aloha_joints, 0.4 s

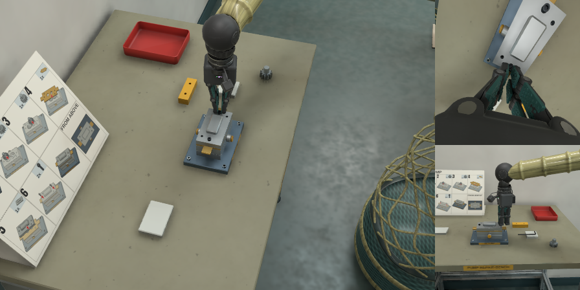R joints 117 18 62 81 119 77 -28, 836 9 95, 0 0 -100, 99 -14 0, 8. Torso joints 505. Camera 931 1039 1132, -6 -65 -76, -100 8 0
[2.039, 0.312, 1.085, 1.412, 2.074, 1.345, -0.497, 0.07, 0.505]

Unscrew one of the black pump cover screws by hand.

[1.992, 0.320, 1.152, 1.384, 2.015, 1.386, -0.990, 0.20, 0.505]
